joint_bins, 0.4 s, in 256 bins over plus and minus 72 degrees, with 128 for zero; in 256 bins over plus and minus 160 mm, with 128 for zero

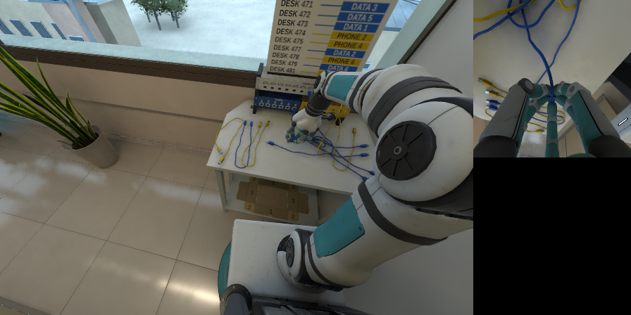R joints 6 3 113 7 64 -150, 505 -18 108, 3 10 -99, -77 63 4, 17, tips 0 -15 144, 12 -3 146, 7 10 146, -14 19 145, -12 -5 146. Torso joints 479. Base. Camera 14 193 616, 58 5 -81, 9 -100 0

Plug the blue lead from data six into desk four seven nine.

136 122 127 131 111 173 4 128 128 128 128 128 128 128 128 128 128 128 128 128 128 128 128 128 128 128
